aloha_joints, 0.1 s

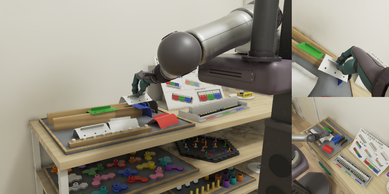R joints -96 105 -63 125 6 -37 101, 502 162 135, 49 2 -87, 87 3 49, 0, tips 15 39 124, 23 53 125, 6 54 125, -11 43 56, -22 42 51. Torso joints 770. Base. Camera -451 732 369, 82 -53 -22, -54 -84 1
[-1.683, 1.837, -1.097, 2.179, 0.100, -0.645, 1.764, 0.00, 0.015, 0.039, 0.124, 0.023, 0.053, 0.125, 0.006, 0.054, 0.125, -0.011, 0.043, 0.056, -0.022, 0.042, 0.051, 0.770, 0.000, 0.000, 0.000]

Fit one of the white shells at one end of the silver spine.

[-1.482, 1.856, -1.061, 2.254, 0.162, -0.915, 1.658, 0.00, 0.016, 0.050, 0.120, 0.022, 0.046, 0.123, 0.006, 0.048, 0.122, -0.011, 0.043, 0.056, -0.022, 0.042, 0.051, 0.770, 0.000, 0.000, 0.000]
